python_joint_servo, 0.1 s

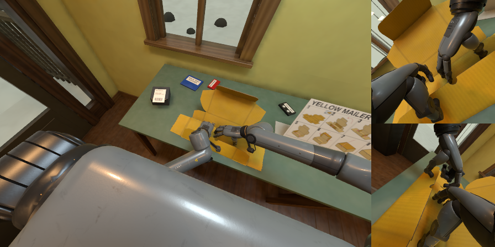R joints 51 57 -88 104 84 -23 -34, 458 -90 16, 2 3 -100, 14 99 3, 96, tips 17 -13 121, 29 106 123, 6 108 124, -18 107 121. L joints -11 8 -46 105 -33 -60 48, 437 18 45, 11 -1 -99, -99 6 -11, 27, tips 19 -16 108, 27 -76 109, 6 -43 75, -13 -40 67. Torso joints 738. Base. Head 21 60. Camera 107 23 696, 47 18 -87, 36 -93 0
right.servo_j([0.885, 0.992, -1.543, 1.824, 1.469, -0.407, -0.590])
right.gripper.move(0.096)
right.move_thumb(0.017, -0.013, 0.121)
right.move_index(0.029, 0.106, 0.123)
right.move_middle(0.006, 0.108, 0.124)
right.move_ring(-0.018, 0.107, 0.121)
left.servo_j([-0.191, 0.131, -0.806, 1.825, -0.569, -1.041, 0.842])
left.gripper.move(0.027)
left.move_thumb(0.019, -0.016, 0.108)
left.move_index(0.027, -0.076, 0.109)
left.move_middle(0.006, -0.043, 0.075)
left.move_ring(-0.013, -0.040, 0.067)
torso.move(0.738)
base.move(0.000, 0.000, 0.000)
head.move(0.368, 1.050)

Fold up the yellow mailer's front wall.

right.servo_j([0.877, 0.957, -1.552, 1.773, 1.503, -0.417, -0.635])
right.gripper.move(0.089)
right.move_thumb(0.015, -0.007, 0.122)
right.move_index(0.029, 0.106, 0.124)
right.move_middle(0.006, 0.105, 0.126)
left.servo_j([-0.302, 0.270, -0.812, 1.931, -0.569, -0.977, 0.872])
left.gripper.move(0.028)
left.move_thumb(0.018, -0.017, 0.108)
left.move_middle(0.006, -0.044, 0.074)
left.move_ring(-0.013, -0.040, 0.066)
torso.move(0.737)
